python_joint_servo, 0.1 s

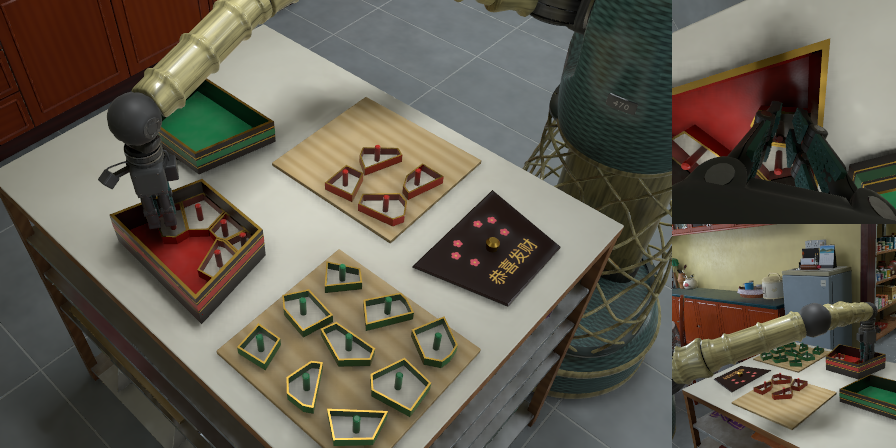R joints 110 46 50 55 -64 -79 44, 909 -597 69, -1 0 -100, -67 -74 1, 18. Torso joints 567. Base. Camera 1444 212 1049, -54 -40 -74, -60 80 0
arm.servo_j([1.920, 0.803, 0.874, 0.963, -1.115, -1.374, 0.761])
arm.gripper.move(0.018)
torso.move(0.567)
base.move(0.000, 0.000, 0.000)

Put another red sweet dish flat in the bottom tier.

arm.servo_j([1.936, 0.804, 0.870, 0.968, -1.114, -1.384, 0.763])
arm.gripper.move(0.026)
